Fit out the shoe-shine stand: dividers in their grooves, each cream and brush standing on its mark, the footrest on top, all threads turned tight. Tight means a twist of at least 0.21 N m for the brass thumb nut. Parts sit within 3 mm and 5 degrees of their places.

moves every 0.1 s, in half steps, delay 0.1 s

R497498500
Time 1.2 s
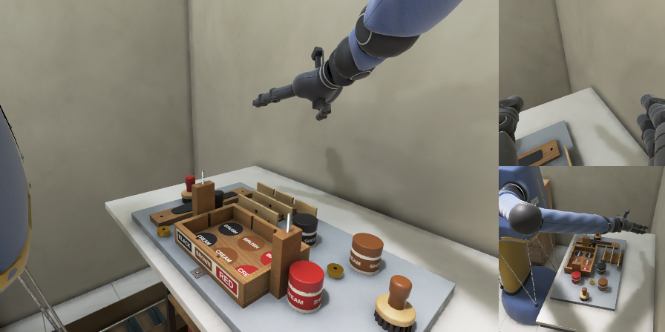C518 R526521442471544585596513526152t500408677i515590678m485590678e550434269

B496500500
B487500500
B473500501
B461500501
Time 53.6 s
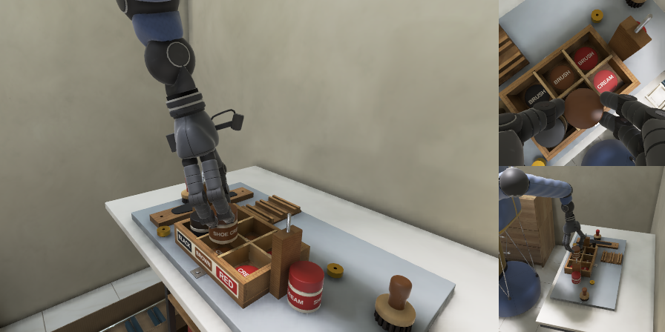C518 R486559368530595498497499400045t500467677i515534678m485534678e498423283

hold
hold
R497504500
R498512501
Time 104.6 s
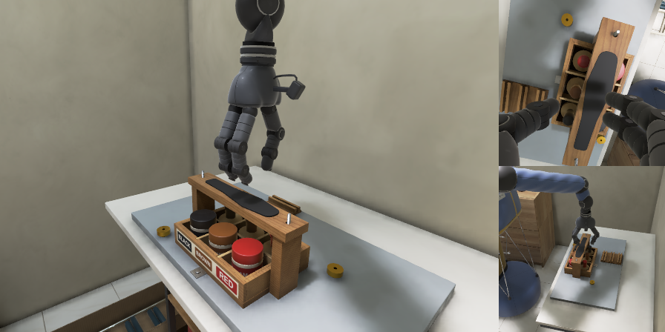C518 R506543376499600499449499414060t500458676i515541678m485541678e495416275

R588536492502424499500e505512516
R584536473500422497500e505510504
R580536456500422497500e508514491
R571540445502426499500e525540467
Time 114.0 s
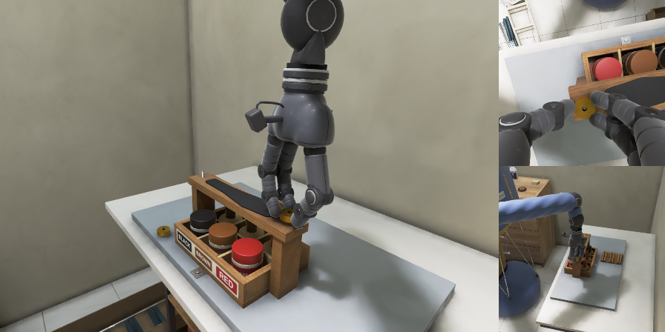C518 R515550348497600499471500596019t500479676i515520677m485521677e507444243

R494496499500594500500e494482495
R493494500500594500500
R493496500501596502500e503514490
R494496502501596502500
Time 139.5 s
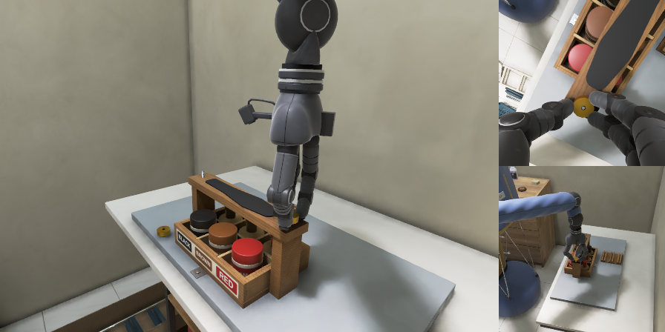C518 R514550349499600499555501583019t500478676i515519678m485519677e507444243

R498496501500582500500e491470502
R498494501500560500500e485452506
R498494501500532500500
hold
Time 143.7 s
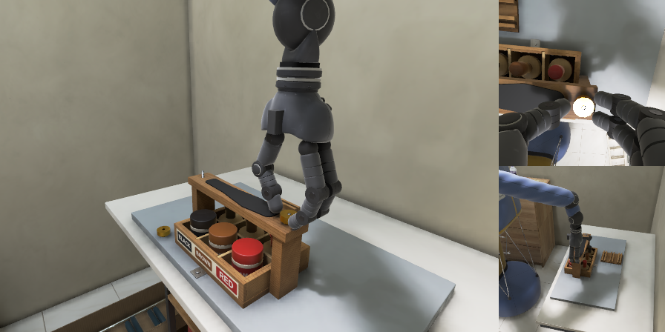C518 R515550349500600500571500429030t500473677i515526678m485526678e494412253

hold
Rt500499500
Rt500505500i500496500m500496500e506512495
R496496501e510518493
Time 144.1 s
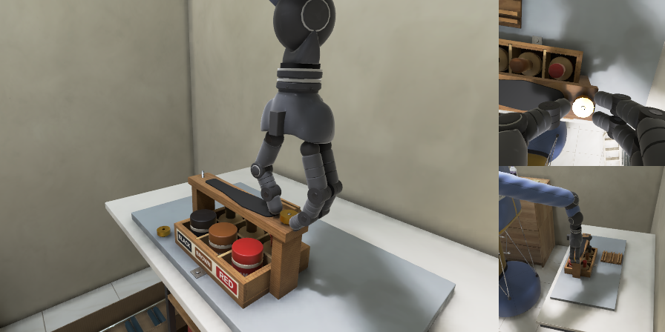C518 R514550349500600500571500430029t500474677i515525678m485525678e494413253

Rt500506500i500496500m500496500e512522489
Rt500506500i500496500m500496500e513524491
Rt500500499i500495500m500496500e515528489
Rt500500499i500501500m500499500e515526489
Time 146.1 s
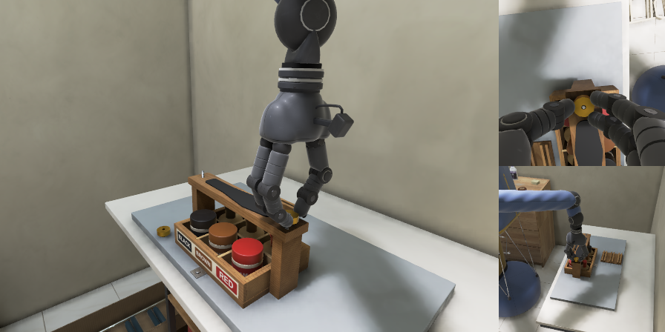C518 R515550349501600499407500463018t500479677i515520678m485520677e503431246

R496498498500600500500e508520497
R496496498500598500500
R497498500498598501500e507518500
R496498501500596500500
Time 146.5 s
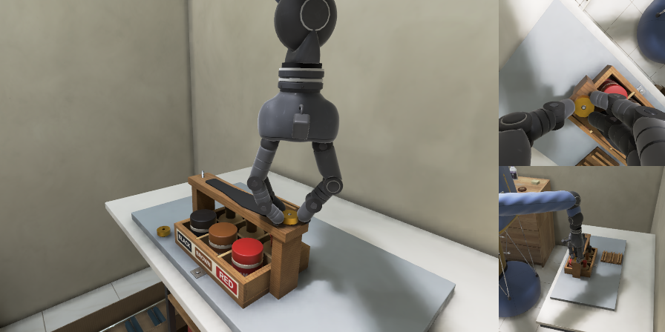C518 R515550349500600499406501534018t500479677i515520678m485520677e504435245

R496496501500598500500
R496498501501596502500e506520495
R496498501501598502500
R496496501500598500500
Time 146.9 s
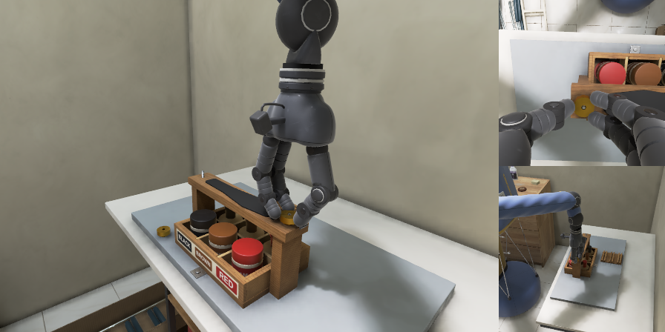C518 R515550349500600499451501587018t500479677i515520678m485520677e505438244

R496496501500598500500e506520495
R497498502500596500500
R497496502500596500500e505516496
R497496502500598500500
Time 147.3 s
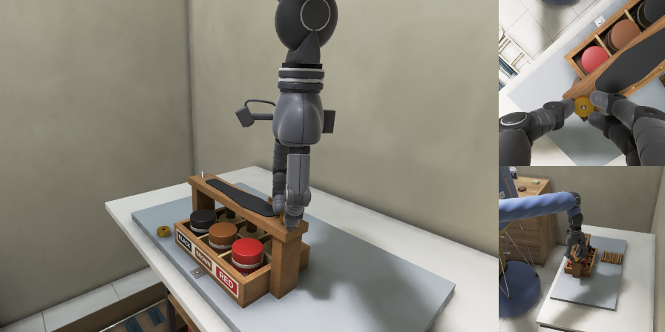C518 R515550349500600499521501598018t500479677i515520678m485520677e506442244

R497496502502600499500e504516495
R497498502502598499500e502508496
R498496504502586499500e496484501
R498496504500570500500e488458507
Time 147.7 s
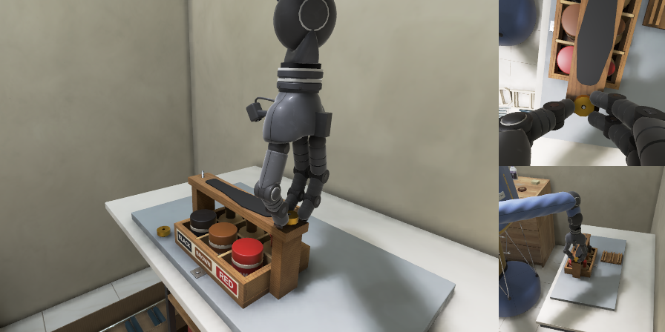C518 R514550349500600500578500562018t500479677i515520678m485519677e506442243

R500496503500542500500e488462504
hold
R498498501502504499500
hold
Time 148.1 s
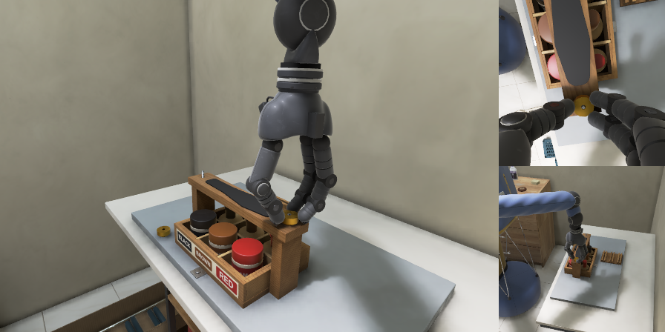C518 R514550349500600500589500546018t500479677i515520678m485519677e505436244

hold
Rt500510497i500494498m500494499
Rt500504499i500498499m500498499
Rt500499500i500501500m500501500
R497496502500494500500t500498500i500502500m500502500
R498494501500474500500t500497500i500503500m500503500
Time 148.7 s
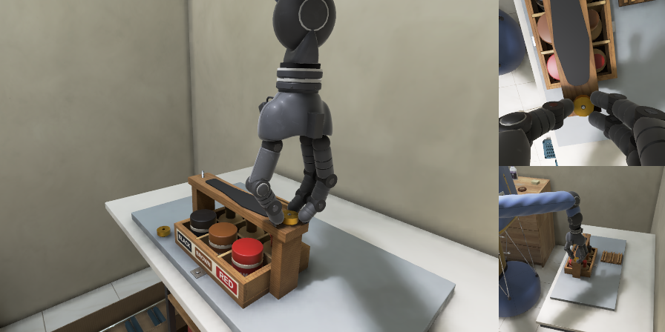C518 R514550349500600500588500547022t500477677i515521678m485521678e505436244

R498494501500448500500t500497500i500504500m500504500e497490502
R500494500500424500500t500497500
R499494498500410500500m500501500
R499496498500406500500m500501500e495488504
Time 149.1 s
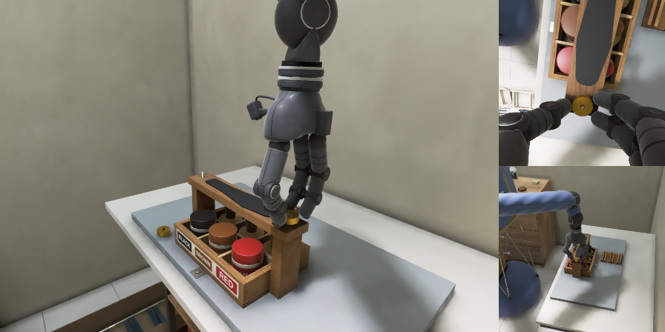C518 R514549349499600500555501584029t500473677i515525678m485524678e504434245

R498498501500402500500i500501500m500501500
R498498501499402498500e494484509
R498496501500400500500m500501500
R498496501500402500500e495482506
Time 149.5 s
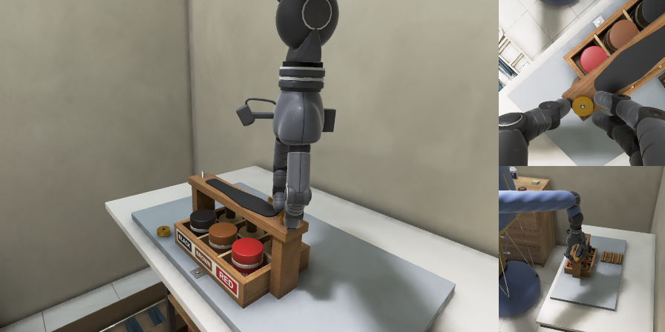C518 R515549349499600499485501599030t500473677i515526678m485525678e502430246

R498498501500402500500
R498496501500402497500e493482508
R498496501502402499500
R497496500500402500500e492482509
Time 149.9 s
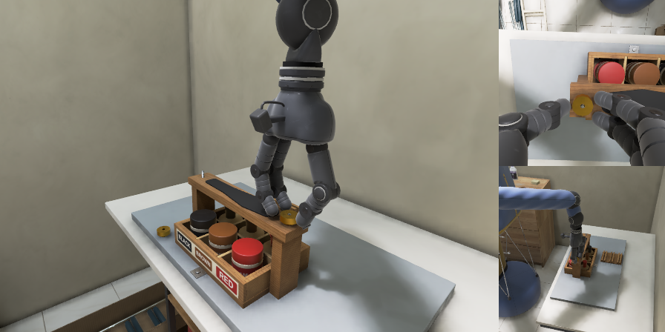C518 R515549349500600499424500565030t500473677i515526678m485526678e501426247

R498498501499402498500
R497496502499400498500e492480513
R497496502500402500500
R498496501500402500500e492480509
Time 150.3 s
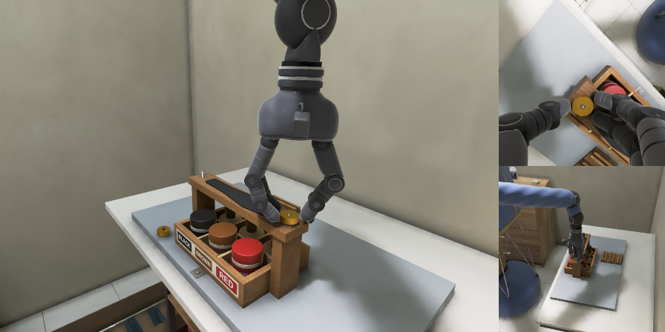C518 R515549349500600499400500498030t500473677i515526678m485526678e499421250

R498496501500402500500
R496496501500400500500e490480510
R496498501500402500500
R496496501502402499500e490480510
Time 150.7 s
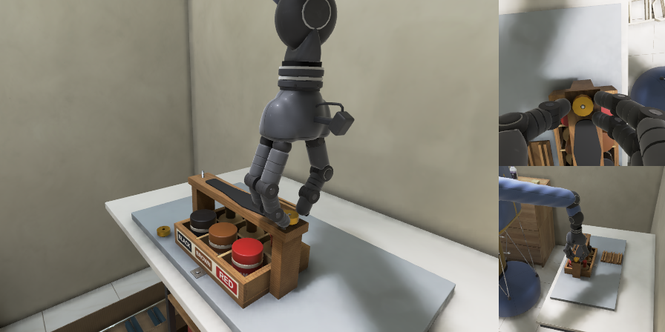C518 R515549349500600499426499432030t500473677i515526678m485526678e496416252

R496496501500406500500e495490506
R496498501500420500500e514526492
R498502501500440500500e527556480
R500504500500468500500e526552481
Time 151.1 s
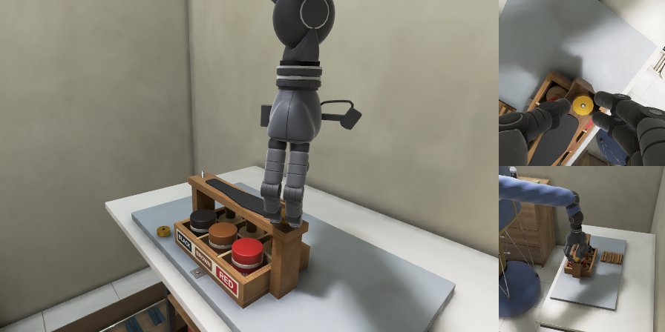C518 R515549350500600499476499403030t500473677i515526678m485526678e498419251

R497504500
Re508516497
hold
hold
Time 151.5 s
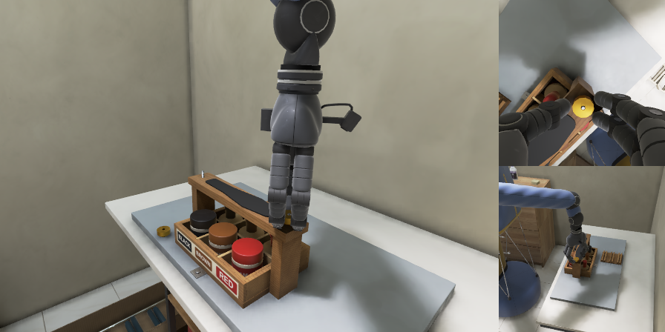C518 R514550350500600499480499402030t500473677i515526678m485526678e499423249

hold
hold
R498498501502500499500t500503499i500499500m500499500e506514495
Rt500507499i500495500m500496500e510522490
Re513528491
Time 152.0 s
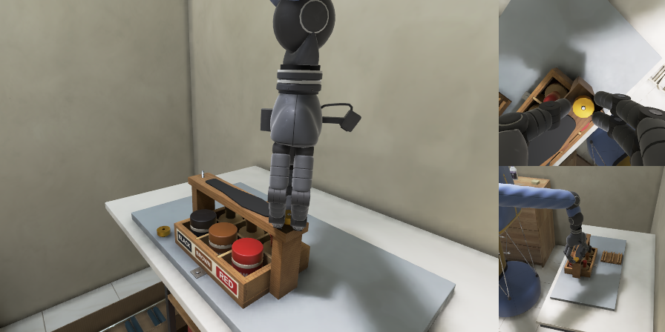C518 R515550350501600500480500402026t500476677i515525678m485525678e500425248

Rt500502500i500495500m500496500
Rt500499500i500495500m500496500e508518497
Ri500495500m500501500
Rt500506498i500497499m500498499
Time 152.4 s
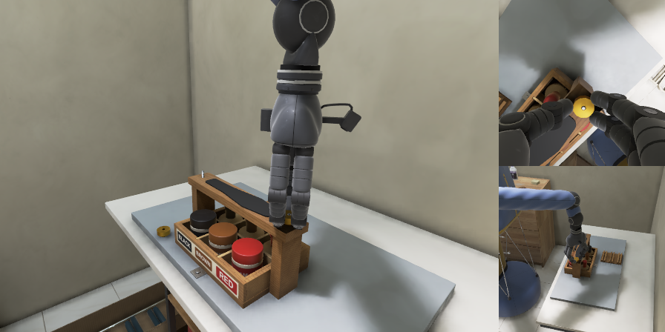C518 R515550350501600500480500402022t500476677i515520678m485521678e501428247

Rt500514495i500493497m500493497
Rt500516494i500491496m500490497
R497496500500502500500t500513496i500492497m500492498
R499496498500514500500t500513495i500490496m500491497
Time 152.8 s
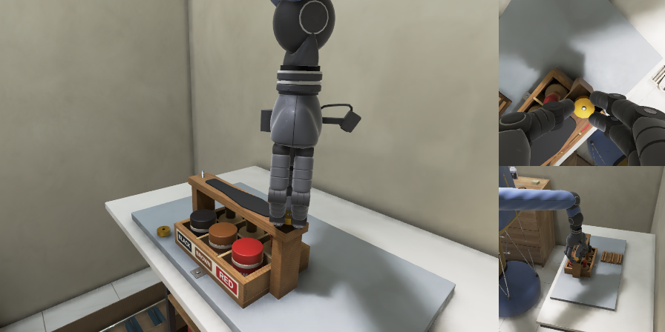C518 R515550350500600500480500402019t500479676i515520678m485520677e501428247

R499496498500530500500
R499496498500548500500t500516494i500489496m500490497
R499496498500560500500t500518493i500488496m500488496e504512499
R499496498500564500500t500520492i500486495m500487496
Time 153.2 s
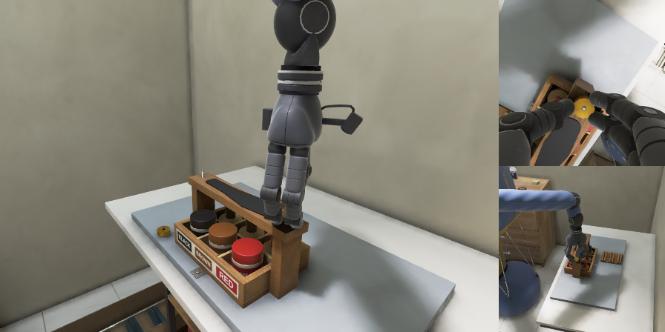C518 R515550350500600500451500413018t500479676i515519677m485520677e502430247

R496496498500566500500m500487495
R496496498500566500500t500519492e502504503
R496496498500564500500m500486495
R494494502499554498500i500490496e502502506
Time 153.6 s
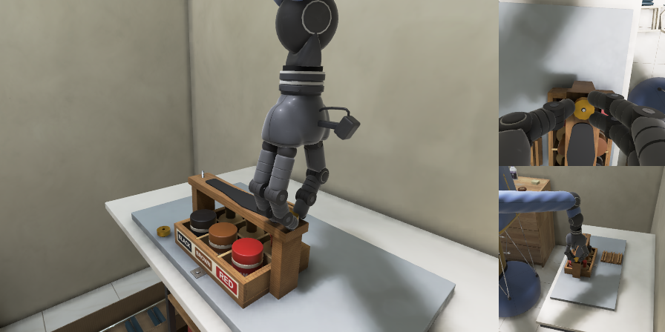C518 R515550349501600500416500445017t500479676i515517677m485521677e503430246

R494496502500542500500
R495496504500524500500
R495496504500510500500
hold
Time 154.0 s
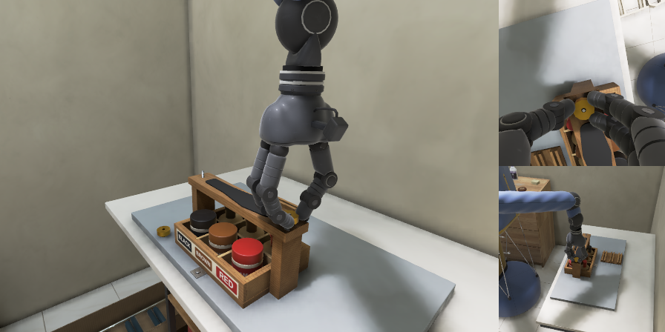C518 R515551349501600499407500462017t500479676i515516677m485521677e503431246

hold
R497496502500500500500t500515494i500493497m500488496
R498496501t500505498i500498499m500496499
Rt500499500i500501500m500501500
Rt500498500i500502500m500501500
R497488502t500497500i500503500m500502500
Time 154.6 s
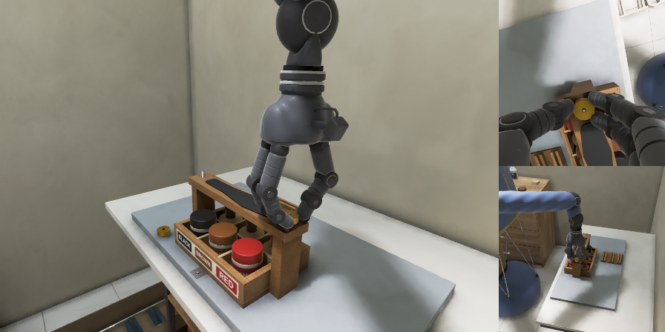C518 R516550349500600499407500462021t500478676i515518677m485524678e503431246

R497474502t500496500i500504500m500503500
R492452503t500488500i500515500m500512500e490478497
R485436506500496500500t500487500i500517500m500512500e486468501
R462436523500486500500i500513501m500509500e486466515
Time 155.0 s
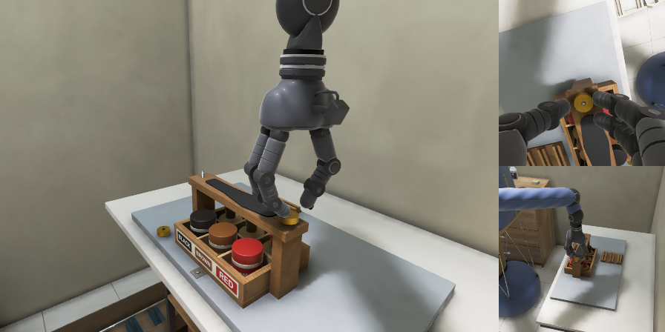C518 R515542350501600499408500461042t500467676i515530677m485533678e501426246

R435450540500476500500t500495500e488470534
R417476553499468498500m500501500e493478552
R411500558497466500500e498488561
R408512560498466501500e500494567
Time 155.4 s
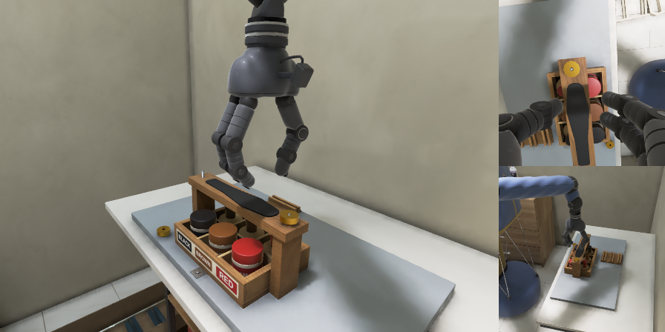C518 R499537360502600499418501443051t500462676i515536678m485536678e499420256

R407514559501466502500e497496567
R407510559501466502500e495494568
R404512558501466502500e493496572
R405512560501464502500
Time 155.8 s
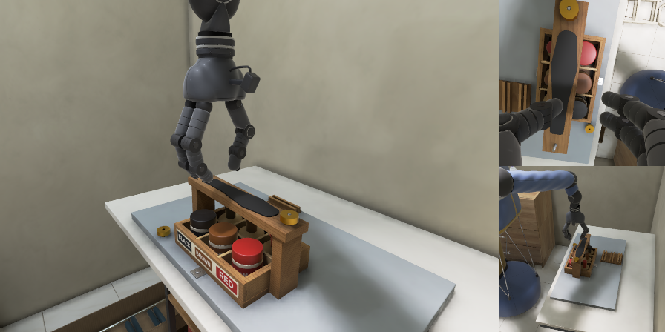C518 R480540372501600499435500424051t500462676i515536678m485536678e497418271

R407514559500464500500
R409520559500466500500
R413532557501468502500e489512583
R424552548501472502500e494524579
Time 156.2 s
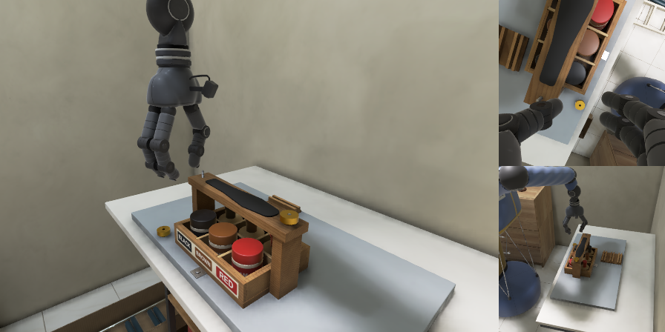C518 R461545384502600499455500410051t500462676i515536678m485536678e494418290

R437572539501478502500e500540574
R459590525501486502500e509558560
R478596514501492502500e516566545
R491588504e518564531
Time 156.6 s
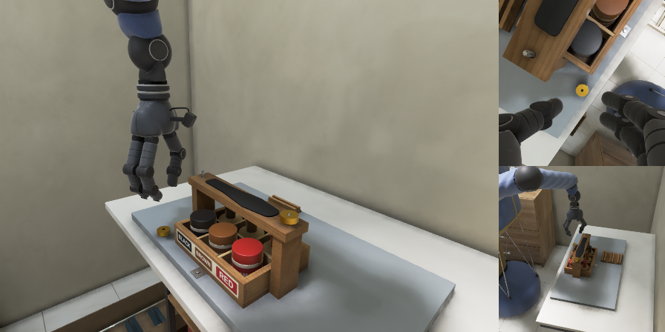C518 R452563391501600499467499406051t500462676i515536678m485536678e494428304

R494574499e517554520
R496550498
R499530498
R500512500
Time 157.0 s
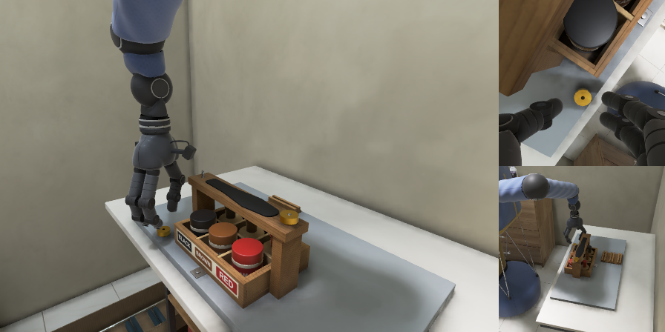C518 R451575390501600499467499406051t500462676i515536678m485536678e497436308

R498502501
hold
hold
R497504500t500504500i500496500m500496500
R498514501t500505500i500495500m500495500
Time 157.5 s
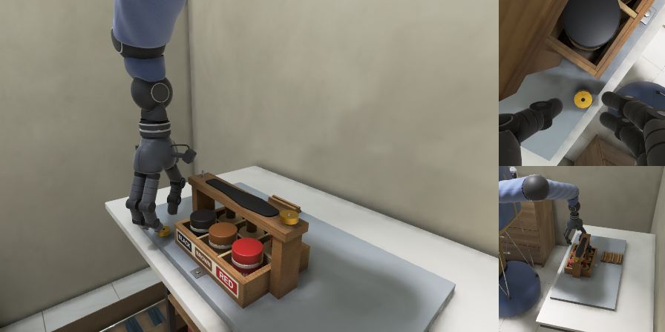C518 R451576390501600499467499406050t500463676i515536678m485536678e497437308

R498524501i500495500m500495500
R497530500502498499500t500505500i500495500m500495500
R497528500t500504500i500495500m500495500
R498518501t500504500i500495500m500495500
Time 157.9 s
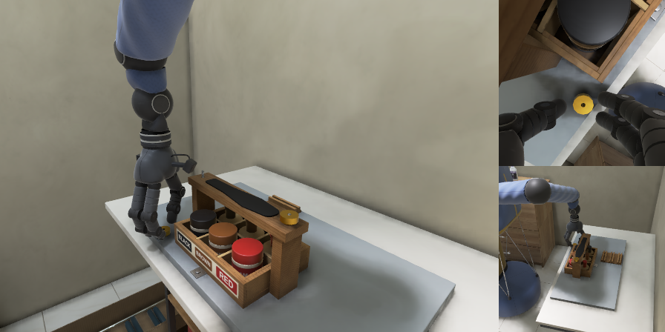C518 R451582390501600500468500405037t500469676i515529678m485529678e498441309

R498508501t500504500i500495500m500495500
Rt500504500i500495500m500495500
Rt500504500i500495500m500495500
Rt500504500i500494500m500495500
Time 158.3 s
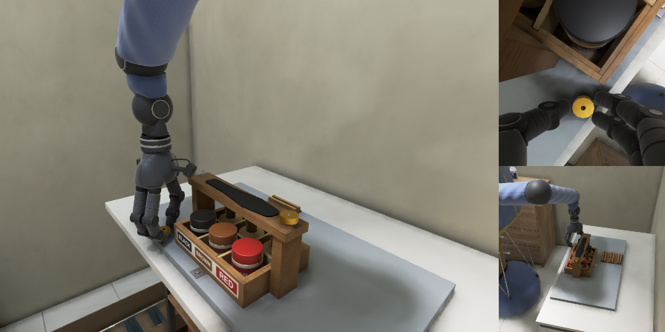C518 R451583390501600500468500405028t500474676i515526678m485523678e498442310

Rt500504500m500495500
Rt500504500i500493499m500495500
Rt500499500i500493499m500499500
Ri500493499m500501500
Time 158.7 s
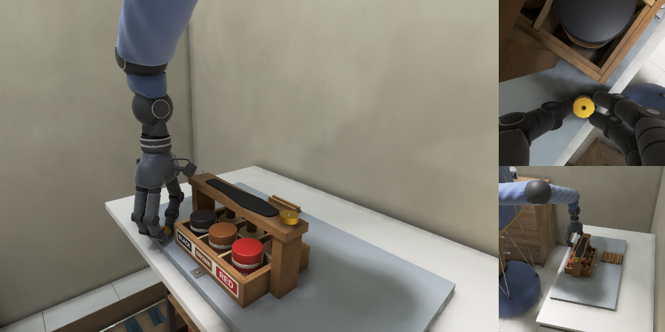C518 R451583390501600499468500405022t500477677i515522678m485520678e498442310

Rt500501500i500499500m500498500
R497498500t500507498i500498499m500495499
R497490500t500512497i500494498m500492498
R497476500500494500500t500513496i500492497m500490497
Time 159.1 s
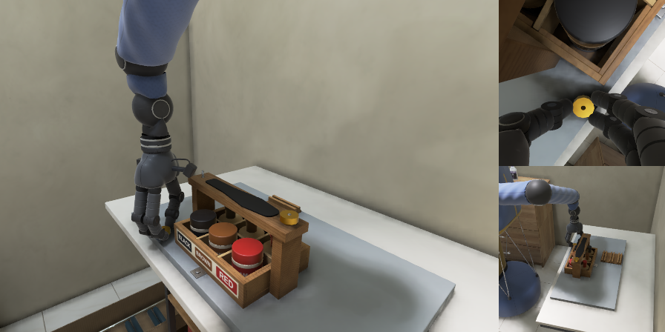C518 R451583390501600500468500405020t500478676i515521678m485519678e498442310

R498450501500478500500i500491497e491462487
R498428501500462500500i500490497m500490496e484442482
R496408501500446500500e479428475
R497394500499436498500
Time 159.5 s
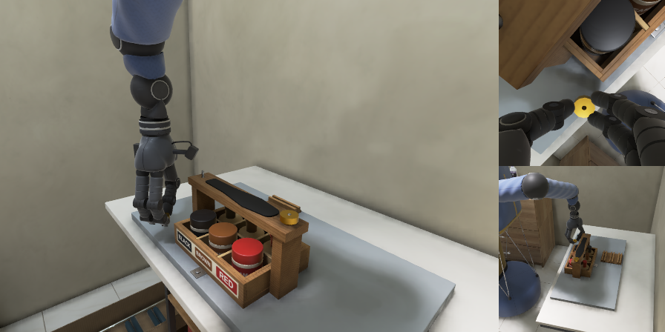C518 R451570391501600500493500400019t500479676i515521678m485519678e495430306

R500388500499432498500
R505388504498430501500
R519392509498426501500e468426466
R538400514497424500500e467430472
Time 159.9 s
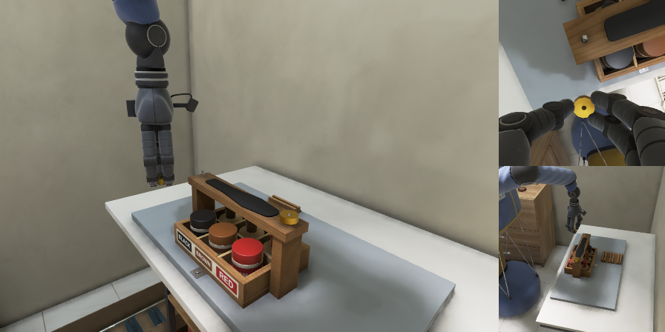C518 R454546391501600500544500410019t500479676i515521678m485519678e488413298

R557414523497424500500e470444480
R572432527498424501500e475458486
R571472525500422500500e484478502
R560508521500420500500e492496513
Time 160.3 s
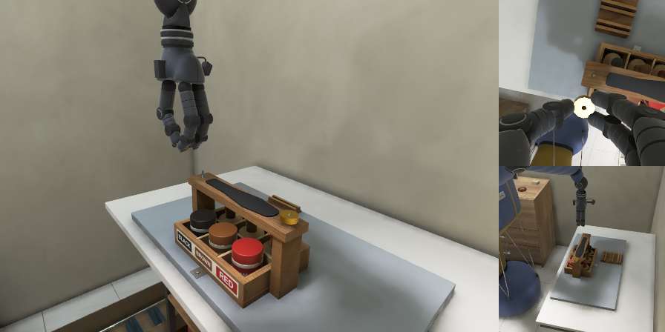C518 R467533396500600500585500447019t500479676i515521678m485519678e483403295

R535540514499428498500
R512556506502444499500
R500548500502462499500
R498532497502478499500
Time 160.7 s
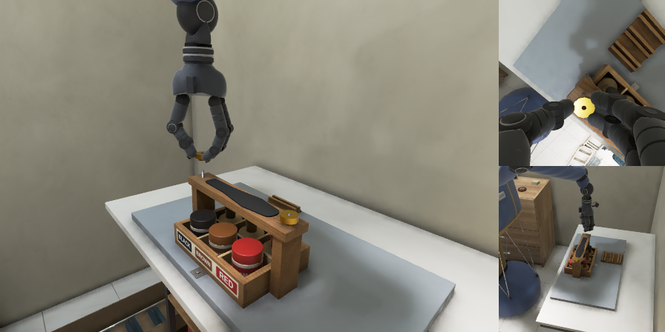C518 R473543398500600499599500487019t500479676i515521678m485519678e483406299

R496512501
R496502501
hold
hold
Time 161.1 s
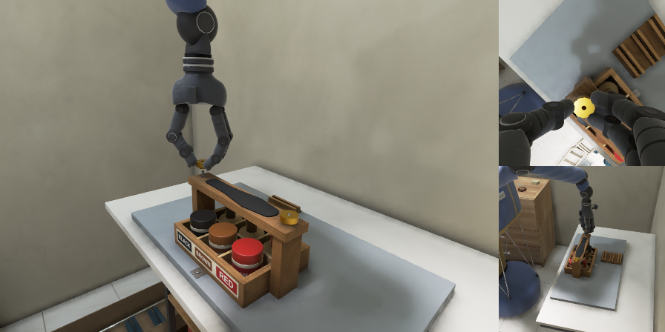C518 R472545398500600500600500491019t500479676i515521678m485519678e484407300

R497502500502500499500
R497506500
R499506498
R500506500
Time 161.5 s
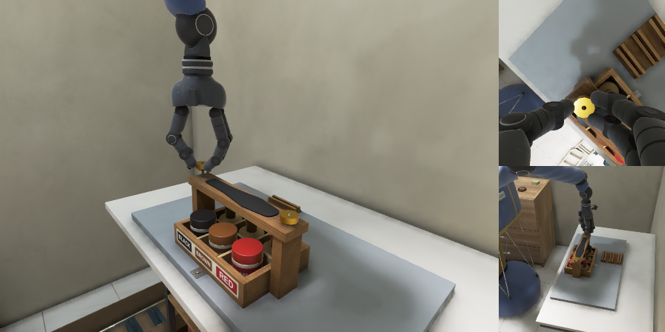C518 R473547398500600501600500491019t500479676i515521678m485519678e484408300

R498506501
R496504501
R497500500
hold
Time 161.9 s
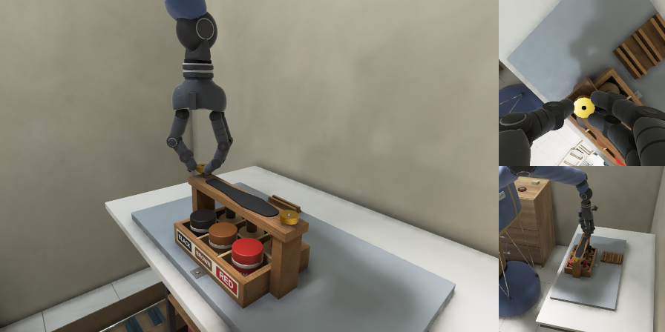C518 R473548398500600500600500491019t500479676i515521678m485519678e485408300

hold
hold
R496502501502500499500
R496506501
R497506500
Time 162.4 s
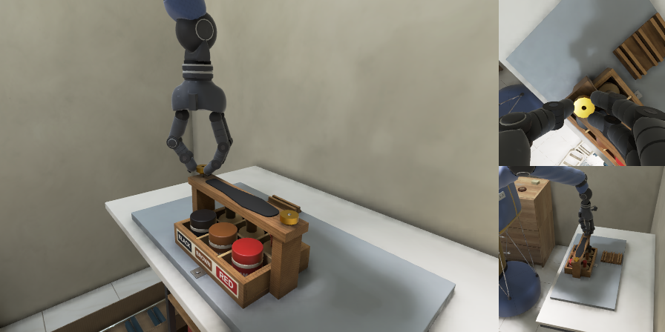C518 R473549398501600501600499491019t500479676i515521678m485519678e485409300

R498506501502504499500
R498502501502524499500
R497498502500550500500e510514503
R497498502500576500500
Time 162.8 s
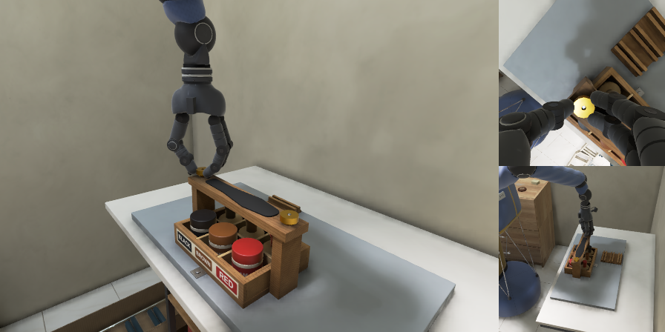C518 R473550398501600502596499474019t500478676i515521678m485519678e486411300

R497498502500592500500
R498498501500598500500e518532501
R498498501500598500500
R497498502500600500500
